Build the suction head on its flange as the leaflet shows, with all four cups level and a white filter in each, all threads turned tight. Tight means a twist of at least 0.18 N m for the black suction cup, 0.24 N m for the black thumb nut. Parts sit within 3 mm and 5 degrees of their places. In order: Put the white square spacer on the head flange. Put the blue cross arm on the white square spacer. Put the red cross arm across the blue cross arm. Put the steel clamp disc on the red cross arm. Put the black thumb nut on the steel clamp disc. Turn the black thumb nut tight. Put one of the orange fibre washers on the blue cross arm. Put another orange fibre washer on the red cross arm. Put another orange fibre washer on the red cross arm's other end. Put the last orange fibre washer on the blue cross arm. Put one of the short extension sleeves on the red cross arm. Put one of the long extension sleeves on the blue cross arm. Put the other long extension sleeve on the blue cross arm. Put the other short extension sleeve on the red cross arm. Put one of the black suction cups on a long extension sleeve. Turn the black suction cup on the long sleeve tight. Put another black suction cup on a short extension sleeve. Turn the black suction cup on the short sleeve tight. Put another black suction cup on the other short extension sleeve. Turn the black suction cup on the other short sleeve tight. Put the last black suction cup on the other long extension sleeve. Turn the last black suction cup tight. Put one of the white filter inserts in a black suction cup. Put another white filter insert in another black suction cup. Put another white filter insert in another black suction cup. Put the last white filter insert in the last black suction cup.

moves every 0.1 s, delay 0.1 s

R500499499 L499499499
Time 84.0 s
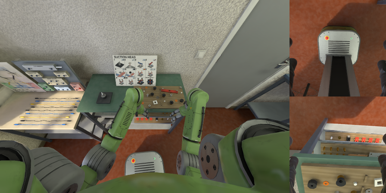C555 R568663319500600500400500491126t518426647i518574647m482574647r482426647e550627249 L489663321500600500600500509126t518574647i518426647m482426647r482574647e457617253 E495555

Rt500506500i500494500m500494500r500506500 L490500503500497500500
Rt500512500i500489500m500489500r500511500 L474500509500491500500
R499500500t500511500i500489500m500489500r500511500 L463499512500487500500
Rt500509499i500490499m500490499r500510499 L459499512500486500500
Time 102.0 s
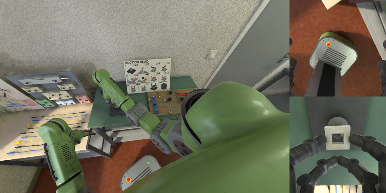C552 R439657360500600500513500401030t518477646i518524646m482505646r482494646e494613309 L405666287500600500544500590126t518574647i518426647m482426647r482574647e448619224 E465552

R501509499
R501509499
R501509499
R501509499
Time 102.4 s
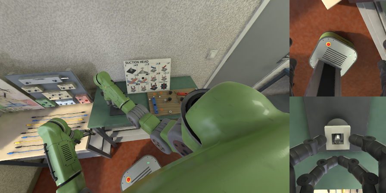C552 R439661360500600500513500401030t518477646i518524646m482505646r482494646e494616308 L405666287500600500544500590126t518574647i518426647m482426647r482574647e448619224 E465552

R501509499
R501509500
R501510499
R501509499500500501500
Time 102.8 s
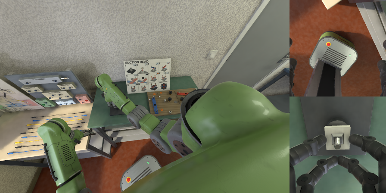C552 R439665360500600500513500401030t518477646i518524646m482505646r482494646e495618308 L405666287500600500544500590126t518574647i518426647m482426647r482574647e448619224 E465552

R501507499
R501504500
R501501500500500500500
hold
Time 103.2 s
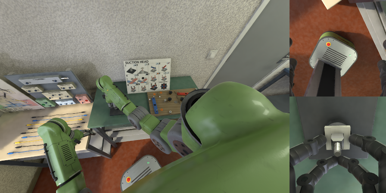C552 R439668360500600500513500401030t518477646i518524646m482505646r482494646e495619308 L405666287500600500544500590126t518574647i518426647m482426647r482574647e448619224 E465552

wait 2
Rt500507498i500489497m500489495r500510495
Rt500502499i500496499m500496498r500504498
Rt500499500i500501500m500501500r500499500
Rt500499500i500501500r500499500
Rt500498500i500502500m500502500r500498500
Rt500498500i500502500m500502500r500498500
Rt500494500i500506500m500507500r500493500
Rt500494500i500507500m500515500r500485500
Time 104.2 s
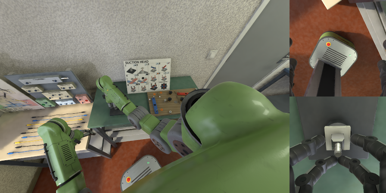C552 R439668360500600500513500401036t518474646i518526646m482508646r482491646e495619308 L405666287500600500544500590126t518574647i518426647m482426647r482574647e448619224 E465552

Rt500496500i500504500m500518500r500483500
Rt500500501i500500501r500487500
Rt500503500i500497500
Rt500503500i500496500
